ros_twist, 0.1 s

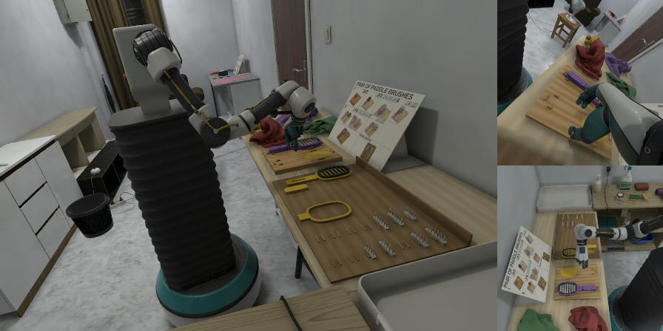R 438 -272 102, 0 0 -100, 18 98 0, 47, tips 15 16 124, 24 78 125, 6 78 125, -10 40 66, -22 39 60. Base. Camera -50 -1197 525, 27 86 -42, 92 -36 -14

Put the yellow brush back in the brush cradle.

twist: {linear: {x: -0.006, y: -0.274, z: -0.019}, angular: {x: 0.00, y: 0.00, z: 0.00}}
gripper: {position: 0.043}
thumb: {thumb_x: 0.005, thumb_y: 0.048, thumb_z: -0.005}
index: {index_x: 0.000, index_y: -0.022, index_z: 0.000}
middle: {middle_x: 0.000, middle_y: -0.026, middle_z: -0.005}
ring: {ring_x: 0.008, ring_y: 0.000, ring_z: -0.014}
little: {little_x: 0.004, little_y: 0.005, little_z: -0.010}
cmd_vel: {linear: {x: 0.000, y: 0.000}, angular: {z: 0.00}}
